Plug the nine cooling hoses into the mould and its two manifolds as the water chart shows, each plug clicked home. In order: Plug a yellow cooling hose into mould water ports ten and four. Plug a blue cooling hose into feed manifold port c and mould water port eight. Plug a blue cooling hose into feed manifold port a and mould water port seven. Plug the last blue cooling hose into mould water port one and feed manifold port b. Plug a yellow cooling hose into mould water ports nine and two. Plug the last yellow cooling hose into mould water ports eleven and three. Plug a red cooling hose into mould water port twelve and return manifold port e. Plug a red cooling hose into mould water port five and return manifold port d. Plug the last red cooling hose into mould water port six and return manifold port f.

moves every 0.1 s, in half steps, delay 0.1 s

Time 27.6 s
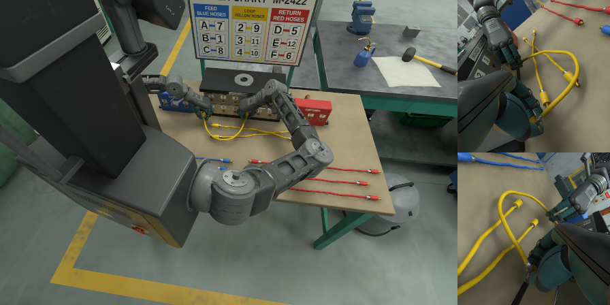C554 R524693444500595530400501497012t518535623i524561625m506562625r490541561e566642348 L471693442502600506400502499011t514470625i524446625m507443626r490458556e359633423

Rt499493501m501504501
Rt500499500i500501500m500501500
R501496497i500499500m500499500 L506498499
R510472485498502501500 L531490494500504500500
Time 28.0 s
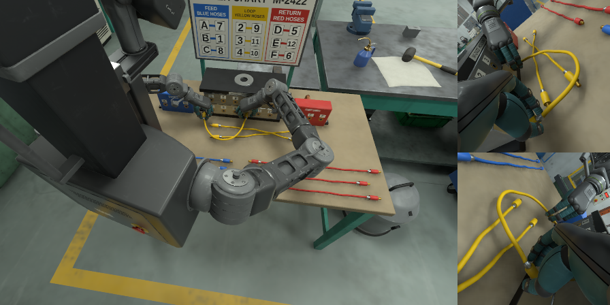C554 R524693445500595531400501497031t515524624i524570625m507570625r490540566e566642348 L471693442502600506400502499011t514470625i524446625m507443626r490458556e359633423

R526450469494506501500 L563482489500508500500
R565450465489512502500 L592472487500510500500e583492524
R599462468486518503500 L605466486500510500500e598490522
R618472472484522504500 L610462487500510500500e604486516
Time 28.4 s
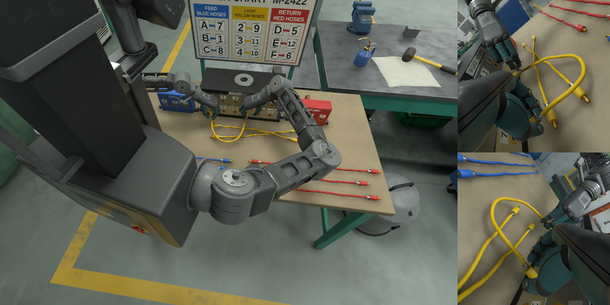C554 R531685440500596527400500502028t515525624i524569625m506569625r490540566e570639343 L482690441502600506400502504011t514470625i524446625m507443626r490458556e369633426

R619476473481524504500 L611464485500510500500
R619480474481522504500 L612462486500510500500
R614478474483522503500e512476489 L606464488500510500500
R602482476486520503500e509476492 L593468488502510499500
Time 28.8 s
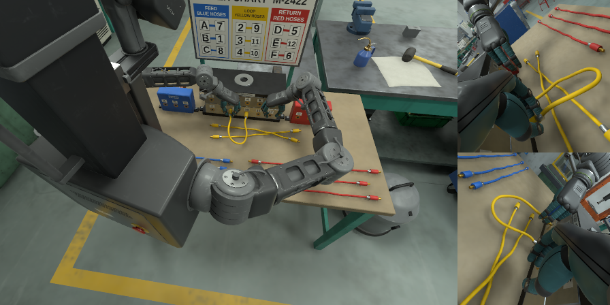C554 R555680433500599515402498518028t515525624i524569625m506568625r490540566e574635338 L506682438502600505401501512011t514470625i524446625m507443626r490458556e392630428

R580486482488516503500 L573476490502508499500
R544494489 L539488496
L511496498
hold
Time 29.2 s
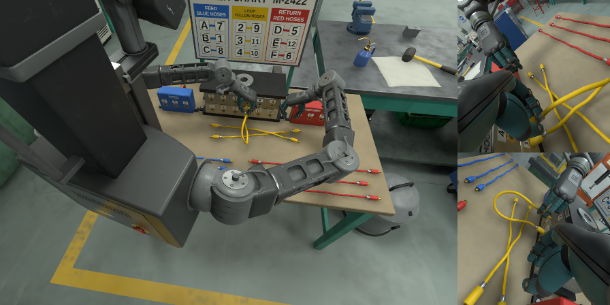C554 R572676429499600507404498529028t515525624i524569625m506568625r490540566e576631337 L521677436502600505401501517011t514470625i524446625m507443626r490458556e408629426

hold
hold
L505500504505498497500
L505500509510496497500
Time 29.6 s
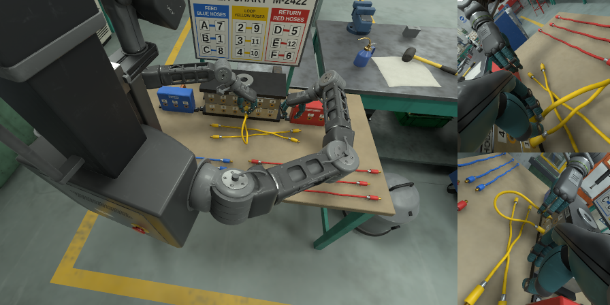C554 R572676429500600506404498529028t515525624i524569625m506568625r490540566e576631337 L521677436502600506401501517011t514470625i524446625m507443626r490458556e408628426

L503500510
L503500510
L503500510
L502500511
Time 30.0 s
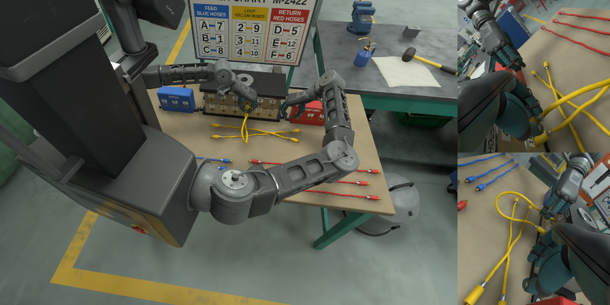C554 R572676429500600507404498529028t515525624i524569625m506568625r490540566e576631337 L522677438504599510401502515011t514470625i524446625m507443626r490458556e408628426

L500498512
L501498513503498501500
L501498513507498500500
L500498512512500497500
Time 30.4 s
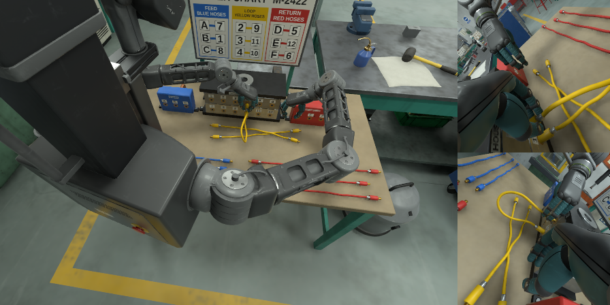C554 R572676429500600507404498529028t515525624i524569625m506568625r490540566e576631337 L522677440503599510401502515011t514470625i524446625m507443626r490458556e409628426

L498498513514500497500
L497498511515500498500
L499498510513500499500e498486504
L500498512512498497500
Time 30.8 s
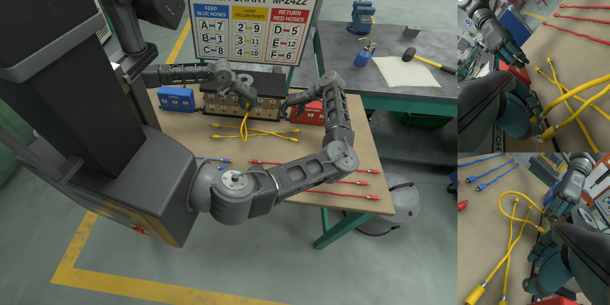C554 R572677428500600506404498529028t515525624i524569625m506568625r490540566e576631337 L522677441505598519401502516011t516470625i524445625m507442626r490458556e408627426

hold
L498498513
hold
hold
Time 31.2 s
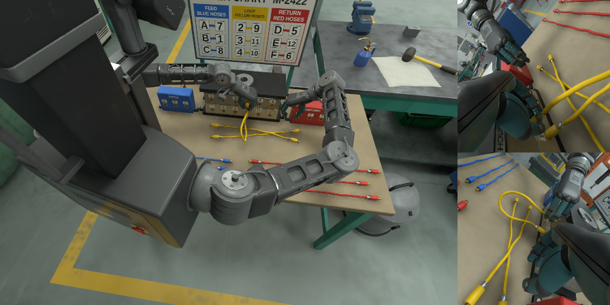C554 R572677429500600506404498529028t515525624i524569625m506568625r490540566e576631337 L523677442506597524401502515011t517470625i524445625m507442626r490458556e407626427

hold
L497500506503500501500t501472489i497513494m499515492r500500501
L494500506504502500500t504458479i495520490m498522487
Lt505453474i494523488m497525485r500499501
